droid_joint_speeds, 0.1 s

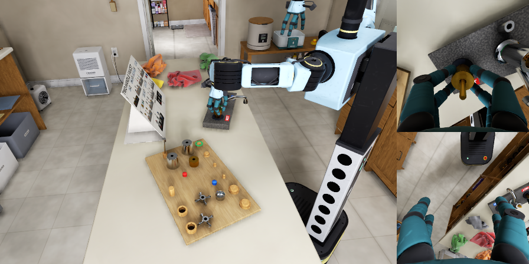R joints -21 133 53 113 -44 93 142, 363 -193 368, 0 0 -100, 0 100 0, 112, tips 19 -66 131, 19 66 131, -19 66 131, -19 -66 131. L joints 102 57 -117 107 91 -72 145, 455 256 77, 0 0 -100, 12 -99 0, 23, tips 19 19 131, 19 -20 131, -19 -20 131, -19 20 131. Torso joints 722. Base. Camera -259 1073 767, 58 -55 -61, -71 -70 -4

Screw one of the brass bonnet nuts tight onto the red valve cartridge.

[0.00, 0.00, 0.00, 0.00, 0.00, 0.00, 0.00, 0.00, 0.000, 0.000, 0.000, 0.000, 0.000, 0.000, 0.000, 0.000, 0.000, 0.000, 0.000, 0.000, -0.02, 0.00, 0.01, -0.01, -0.01, 0.00, -0.31, 0.94, 0.000, -0.057, -0.024, 0.000, 0.097, -0.044, 0.000, 0.099, -0.049, 0.000, -0.097, -0.045, 0.000, 0.000, 0.000, 0.00]
